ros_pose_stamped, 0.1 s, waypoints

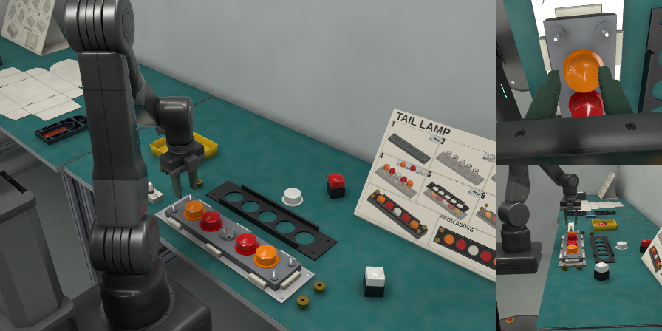R 337 144 103, 0 0 -100, 100 -1 0, 39. Base. Camera -335 -735 902, 60 58 -55, 69 -73 -2
pose: {position: {x: 0.3374, y: 0.1437, z: 0.1029}, orientation: {x: 0.711, y: 0.703, z: 0.000, w: 0.002}}
gripper: {position: 0.0395}
base: {forward: 0.0000, left: 0.0000, turn_left: 0.000}

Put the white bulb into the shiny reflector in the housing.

pose: {position: {x: 0.3370, y: 0.1749, z: 0.1016}, orientation: {x: 0.714, y: 0.701, z: 0.001, w: -0.003}}
gripper: {position: 0.0345}
base: {forward: 0.0000, left: 0.0001, turn_left: 0.000}
